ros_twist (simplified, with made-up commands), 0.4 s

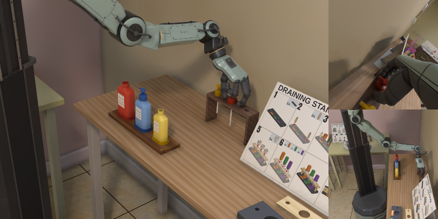R 515 509 146, 0 0 -100, 96 -29 0, 51, tips 19 21 149, 31 91 150, 9 91 150, -13 48 80. Base. Camera 962 -1043 983, -37 79 -49, 90 43 2

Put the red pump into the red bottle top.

twist: {linear: {x: 0.000, y: 0.000, z: 0.000}, angular: {x: 0.00, y: 0.00, z: 0.00}}
gripper: {position: 0.046}
thumb: {thumb_x: 0.000, thumb_y: 0.008, thumb_z: 0.000}
index: {index_x: 0.000, index_y: -0.010, index_z: 0.000}
middle: {middle_x: -0.003, middle_y: -0.010, middle_z: 0.000}
ring: {ring_x: 0.000, ring_y: 0.000, ring_z: 0.000}
cmd_vel: {linear: {x: 0.000, y: 0.000}, angular: {z: 0.000}}
